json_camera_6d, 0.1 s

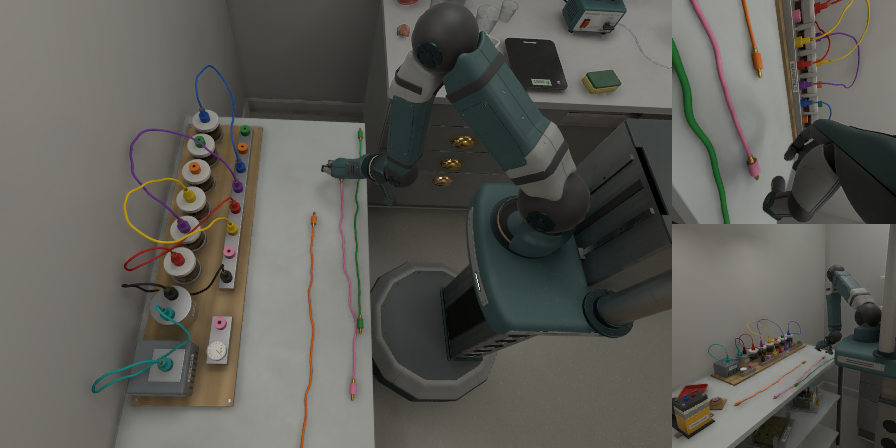R 15 -158 1131, -11 -25 96, -99 0 -12, 16, tips 17 25 106, 17 69 107, 6 43 74. Base. Camera 994, 6 -44 -90
{"arm": {"position": [0.015, -0.158, 1.131], "rotation": [-0.031, 0.969, 0.246, -0.993, -0.002, -0.118], "gripper": 0.016, "thumb": [0.017, 0.025, 0.106], "index": [0.017, 0.069, 0.107], "middle": [0.006, 0.043, 0.074]}, "base": [0.000, 0.000, 0.000]}

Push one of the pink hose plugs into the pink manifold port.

{"arm": {"position": [0.017, -0.155, 1.143], "rotation": [-0.021, 0.966, 0.258, -0.993, 0.009, -0.114], "gripper": 0.016, "thumb": [0.017, 0.025, 0.106], "index": [0.017, 0.069, 0.107], "middle": [0.006, 0.043, 0.074]}, "base": [0.000, 0.000, 0.000]}
